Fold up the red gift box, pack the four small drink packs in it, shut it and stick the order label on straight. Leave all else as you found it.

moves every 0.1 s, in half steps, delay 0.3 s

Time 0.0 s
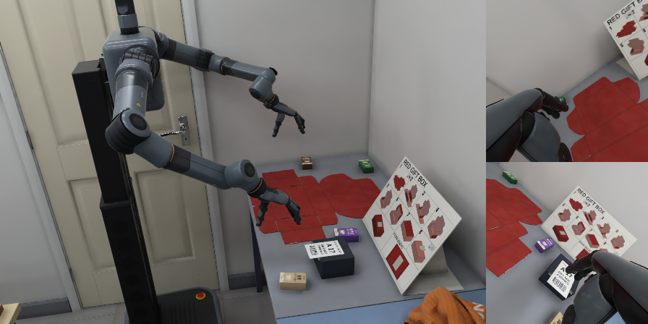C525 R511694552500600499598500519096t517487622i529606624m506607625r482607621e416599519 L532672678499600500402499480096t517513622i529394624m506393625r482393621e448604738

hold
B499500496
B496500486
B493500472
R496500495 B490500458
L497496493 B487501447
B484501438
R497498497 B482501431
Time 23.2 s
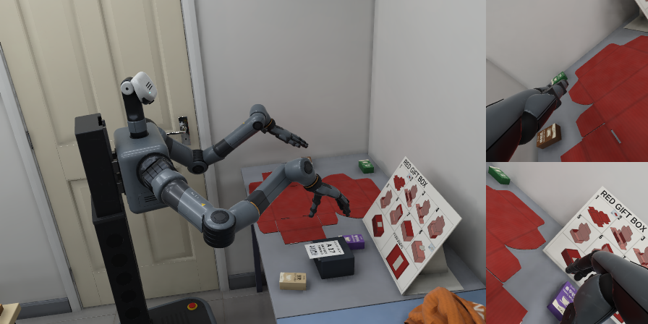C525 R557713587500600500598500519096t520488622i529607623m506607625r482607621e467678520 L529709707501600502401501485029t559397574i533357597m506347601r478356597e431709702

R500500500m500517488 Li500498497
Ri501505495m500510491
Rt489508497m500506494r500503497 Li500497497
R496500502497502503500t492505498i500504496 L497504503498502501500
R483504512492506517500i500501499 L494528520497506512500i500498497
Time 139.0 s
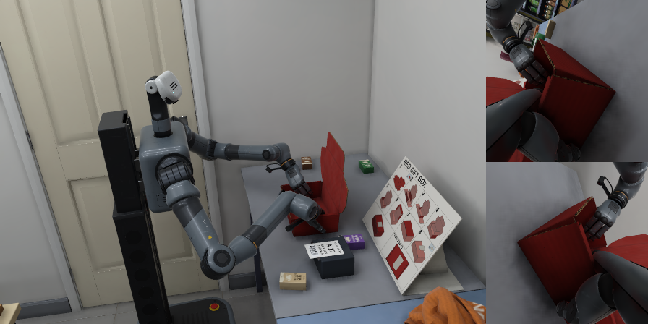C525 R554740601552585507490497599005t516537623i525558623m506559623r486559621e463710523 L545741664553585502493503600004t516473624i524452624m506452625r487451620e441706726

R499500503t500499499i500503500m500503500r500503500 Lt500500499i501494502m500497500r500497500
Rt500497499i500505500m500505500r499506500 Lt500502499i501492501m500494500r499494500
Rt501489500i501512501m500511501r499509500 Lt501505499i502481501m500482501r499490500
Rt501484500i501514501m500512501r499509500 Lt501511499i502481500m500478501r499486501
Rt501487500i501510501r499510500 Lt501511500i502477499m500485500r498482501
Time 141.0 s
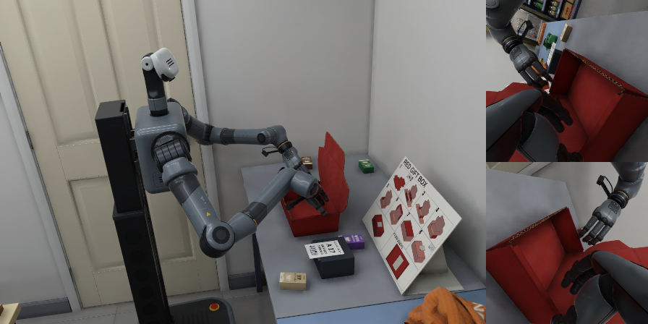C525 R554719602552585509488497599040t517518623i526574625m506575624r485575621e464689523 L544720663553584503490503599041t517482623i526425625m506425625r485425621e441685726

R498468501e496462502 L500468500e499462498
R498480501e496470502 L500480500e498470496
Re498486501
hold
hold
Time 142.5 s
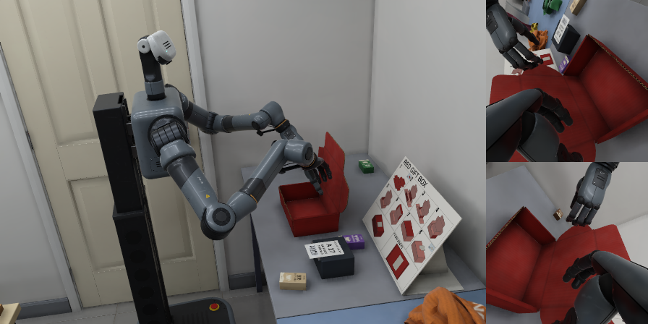C525 R553691598537593493527497596068t517505624i527589625m506589625r484589621e467675525 L543691664542582540459478589040t517482623i526425625m506425625r485425621e451670721

R497418484514556520500r500503500 L478388563466546489500e464492536
R498420481515556518500 L479400565463548482500e458502532
R499422478518556516500 L487438543476532485500
R500428480519552513500
R501456487510532508500
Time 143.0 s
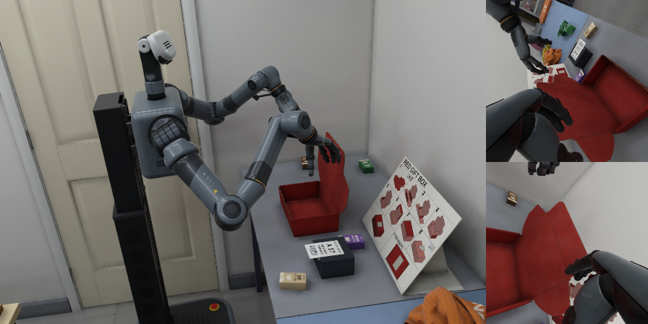C525 R552669594511599490573498568096t517488622i529604624m506607625r482606621e476672531 L539659674546587519477491597040t517482623i526425625m506425625r485425621e451662727

L501498497500500500500
hold
hold
hold
hold
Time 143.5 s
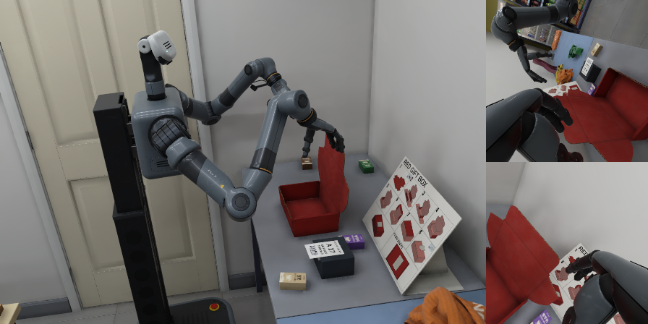C525 R552655590500600500592500538096t517488622i529606623m506607625r482607621e483669535 L538651679554584503490503599040t517482623i526425625m506425625r485425621e448663730

B501500498
B505500489
B513500474
R503502497 L505502498 B521499458
B527499446
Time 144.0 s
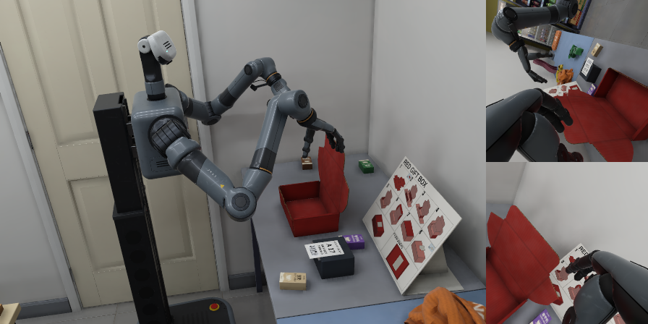C525 R551655590500600500592500538096t517487622i529606623m506607625r482607621e483669535 L538651679554584503491503600040t517482623i526425625m506425625r485425621e448663730

R507504492 B531498438
L502500495 B534498434
B534498433
B532498436
B529498442
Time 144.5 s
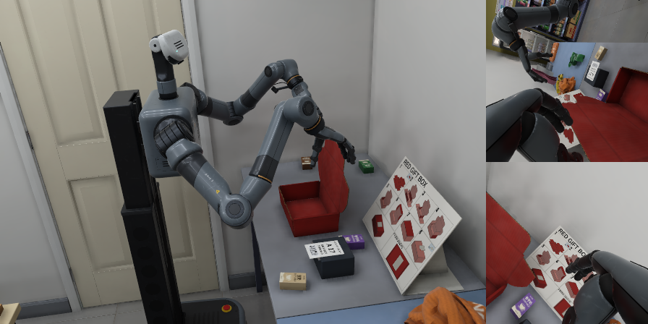C525 R557655566500600500597500522096t517487622i529606623m506607625r482607621e479669523 L558651657553584494507503600040t517482623i526425625m506425625r485425621e478663722

B524499453
B517499468
R496498506 L496498506 B509500483
R495496509
hold
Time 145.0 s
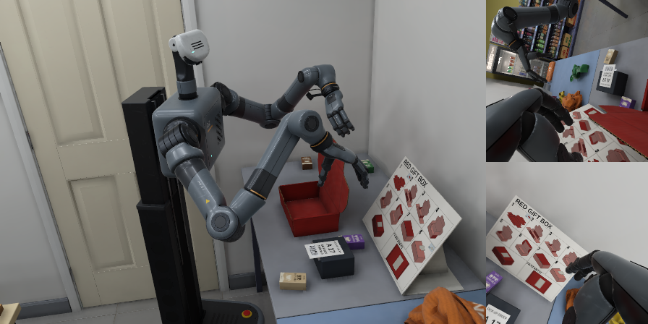C525 R557655533499600500600501499096t517487622i529606623m506607625r482607621e472669510 L580651620550585482530503595040t517482623i526425625m506425625r485425621e517663703

hold
R502500499 L500500500
hold
hold
hold
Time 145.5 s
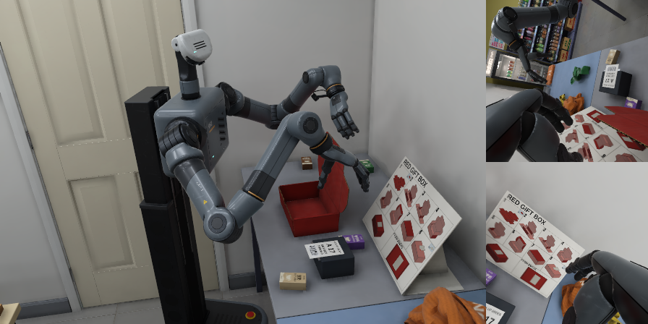C525 R556655530500600500600500497096t517487622i529606623m506607625r482607621e471669508 L581651617550584480533503594040t517482623i526425625m506425625r485425621e521663700

hold
L501518546502480505500t500504500i500496500m500496500r500496500 B500500500
L505540590505460511500t500510500i501490500m500490500r499490500
L504548610506454513500t500514500i501486500m500486500r499486500
L502548611505454511500r499489500
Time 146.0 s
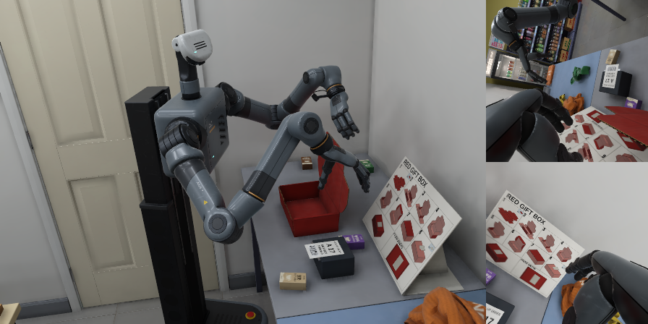C525 R557655530500600500600500496096t517487622i529606623m506607625r482607621e471668508 L581651617550584480533503594040t517482623i526425625m506425625r485425621e521663700

L500548607503454512500e432522544
L499550604502454514500e432522535
L496552603502452514500e433518532
L494552604501452513500e432516529
L491552607501454513500e433516522
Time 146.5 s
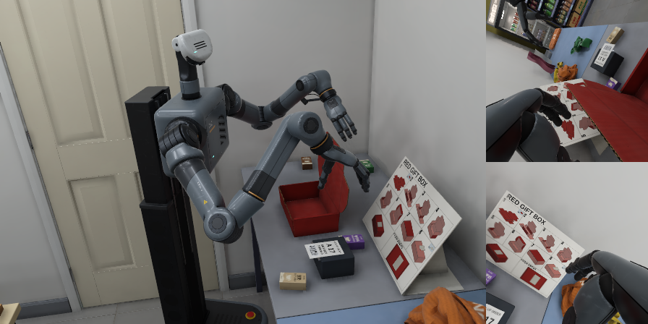C525 R557655530500600500600500497096t517487622i529606623m506607625r482607621e471669508 L582664646544590502492501600068t517495623i527411625m506411625r484411621e504668714

L490554608499454513500
L488556604497454512500
L487556602497456512500
L485558603498456510500
L483558602498456510500
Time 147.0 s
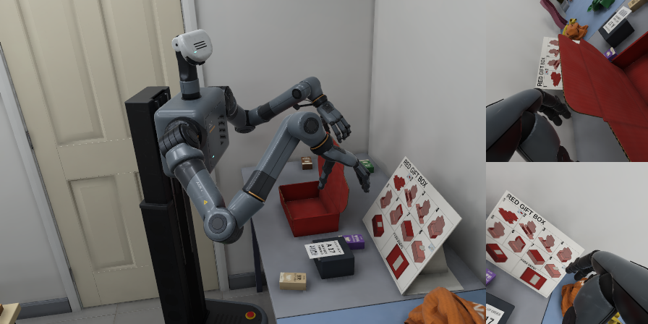C525 R557655530500600500600500496096t517487622i529606623m506607625r482607621e471668508 L578678675527595518450498586069t517496623i527410625m506410625r484410621e485673720

L480560601495456509500
L478562602495456509500
L478562602495456509500
L477562600494456507500
L475564599494458505500
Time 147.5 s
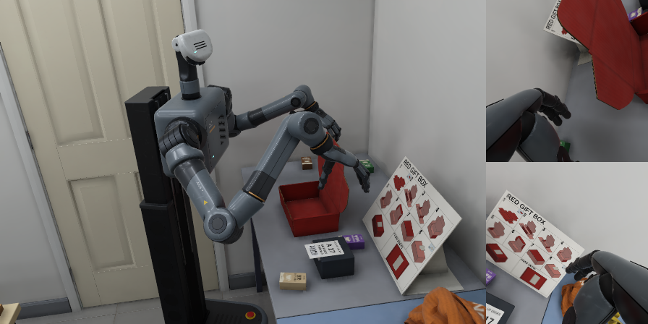C525 R557655530500600500600500496096t517487622i529606623m506607625r482607621e471668508 L573695704509597521419495558069t517496623i527410625m506410625r484410621e469677720

L472564598494458505500
L470564599494458505500
L471562590495462504500
L483540554499476503500
L495512518
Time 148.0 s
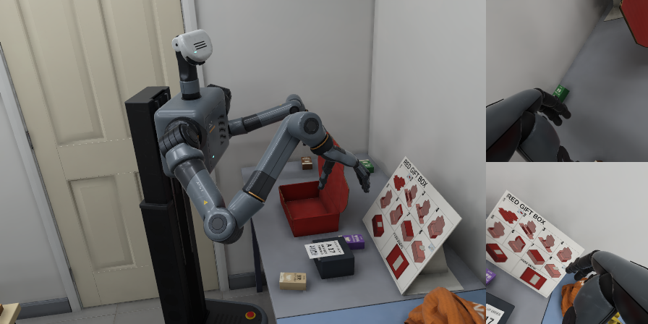C525 R557655530500600500600500496096t517487622i529606623m506607625r482607621e471668508 L565712731494599514403491521069t517496623i527410625m506410625r484410621e459680717

hold
hold
hold
hold
hold
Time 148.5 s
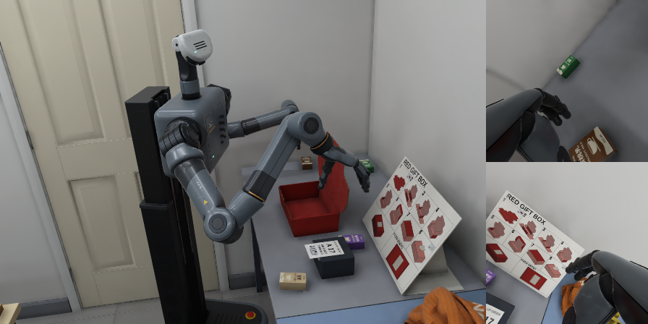C525 R557655530500600500600500496096t517487622i529606623m506607625r482607621e471668508 L560721744490599511401489503069t517496623i527410625m506410625r484410621e457682716

L497530503
L494562507
L493570508e497518479
L492564506
L494556505
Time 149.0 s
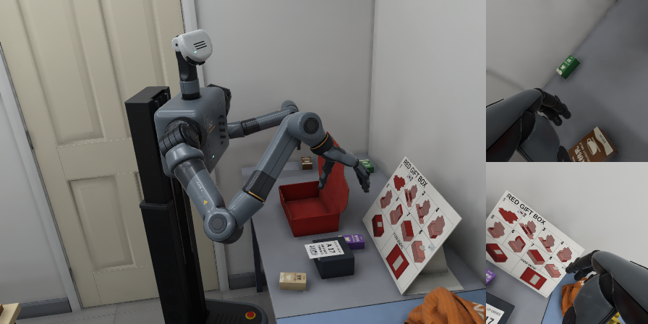C525 R557655530500600500600500496096t517487622i529606623m506607625r482607621e471668508 L560723744490599511401489503069t517496623i527410625m506410625r484410621e457682715

L495546504t500495500i500503500m500503500r500503500
L498528501t500490500i499509500m500508500r501509500
Lt500487500i499512500m500512500r501512500
Lt500488500i499512500m500512500r501512500
Lt500490500i499512500m500512500r501512500
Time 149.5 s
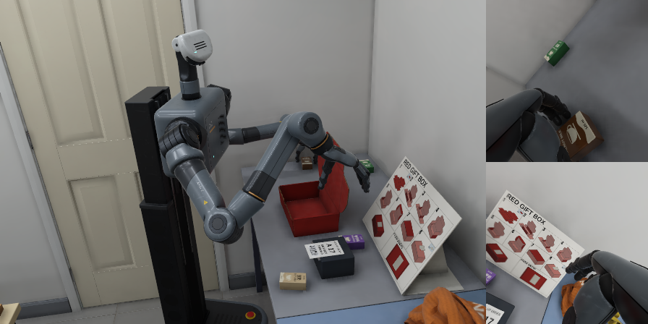C525 R557655530500600500600500496096t517487622i529606623m506607625r482607621e471669508 L558740746490599511401489503068t517495623i527411625m506411625r484411621e457685711

Lt500502500i500500499m500501500r500505500
Lt500494499i500502499m500500499r500501500
Lt501484498i500504499m500501499r500501500
Lt501479496i499509499m500504498
Lt501481497
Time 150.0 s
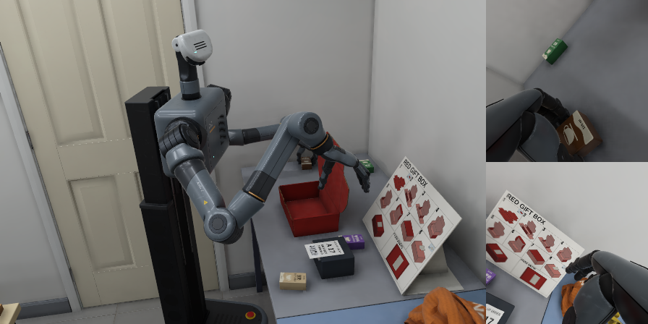C525 R557655530500600500600500496096t517487622i529606623m506607625r482607621e471669508 L558741745490599511401489503045t517486624i526424625m506424626r485426621e457686711

Lt501480496i499513498m500508498r500503499
hold
L500496500
L500480500
L500460500
L500436500
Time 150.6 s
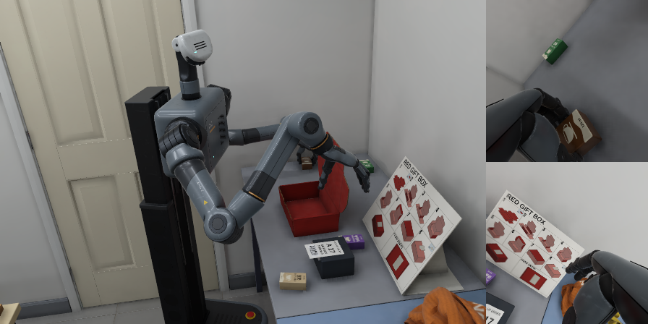C525 R557655530500600500600500496096t517487622i529606623m506607625r482607621e471669508 L558741746490599511401489503043t517483623i526423624m506423624r485424621e457686711

L498418496
L491418480498508501500
L484432459498518501500
L473454431498530501500
L465474404498542501500
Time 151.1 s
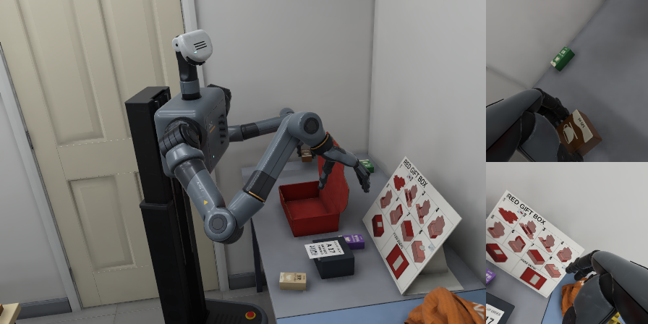C525 R557655530500600500600500496096t517487622i529606623m506607625r482607621e472669508 L558728745490599511401490503043t517483623i526424624m506424624r485424621e456683714

L464484391498548501500
L465486389498548501500
L469488389498550501500
L475490386498552501500
L479492386498552501500
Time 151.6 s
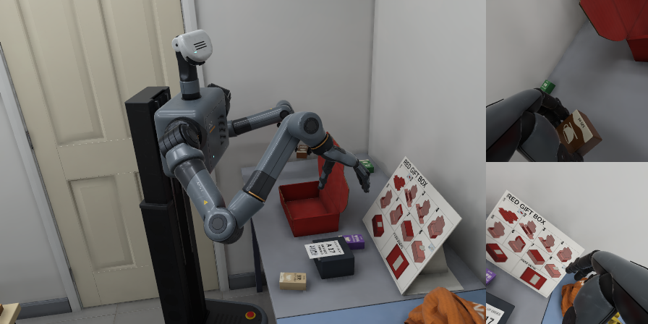C525 R557655530500600500600500496096t517487622i529606623m506607625r482607621e472669508 L551717725494599513406490533043t517483623i526424624m506424624r485424621e447680715

L481494386498552501500e513500505
L487498385498552501500
L494500384500552500500
L498504384500552500500
L503508386497552499500
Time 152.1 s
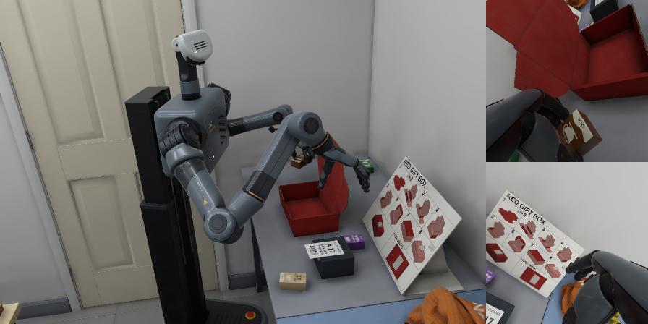C525 R557655530500600500600500496096t517487622i529606623m506607625r482607621e472669508 L545714694500599514432490573043t517483623i526424624m506424624r485424621e445678716

L509514388497552499500e580514492
L513516398500548500500e582516483
L509510437500528500500e553510487
L504502479
hold
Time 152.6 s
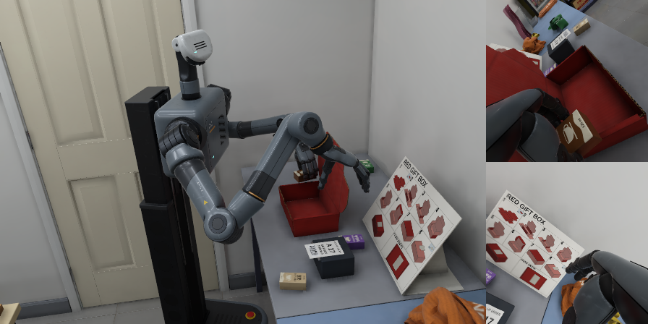C525 R557655530500600500600500496096t517487622i529606623m506607625r482607621e471669508 L546716663507599512475490596043t517483623i526424624m506424624r485424621e461680718

L499498503499500498500
hold
hold
hold
L499530498
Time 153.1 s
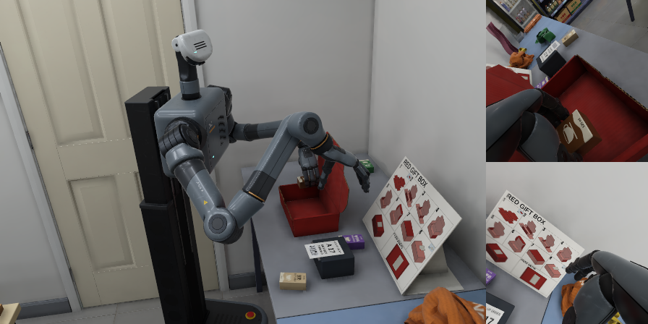C525 R557655530500600500600500496096t517487622i529606623m506607625r482607621e471669508 L548717655509599512488490599043t517483623i526424624m506424624r485424621e468681716

L497562499
L499576498
L499576498
L499566498
L498550501t500485498i499509499m500505500r500502500
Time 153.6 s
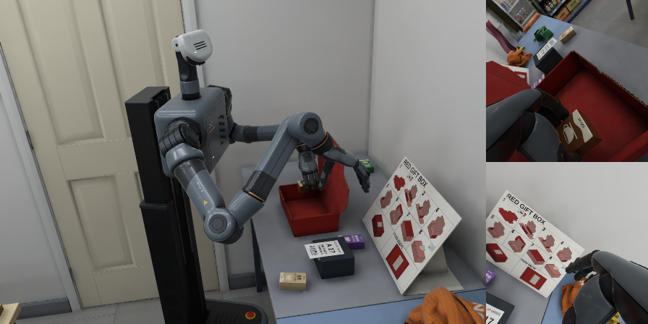C525 R557655530500600500600500496096t517487622i529606623m506607625r482607621e471669508 L548724654509599512488489599043t517483623i526424624m506424624r485424621e467682716

L500526500t500495500i500503500m500502500r500501500
L499508498t500501500i500499500m500499500r500499500
L500500496t500501500r500499500
L499494494t500501500i500498500m500498500r500498500
L500470496t500502500i500498500m500497500r500497500
